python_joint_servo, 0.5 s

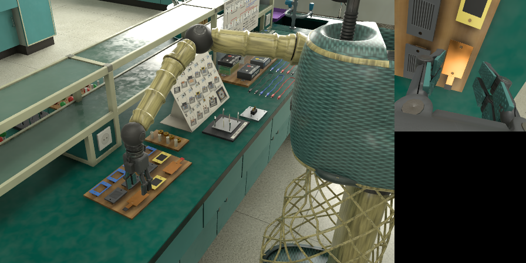R joints 98 -5 59 76 107 63 3, 728 260 915, 0 -1 -100, -95 31 0, 60. Torso joints 759. Base. Camera 233 1411 1934, 19 -82 -53, -97 -22 0
arm.servo_j([1.712, -0.087, 1.038, 1.332, 1.869, 1.092, 0.052])
arm.gripper.move(0.060)
torso.move(0.759)
base.move(0.000, 0.000, 0.000)

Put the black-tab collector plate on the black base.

arm.servo_j([1.686, -0.095, 1.021, 1.316, 1.848, 1.070, 0.063])
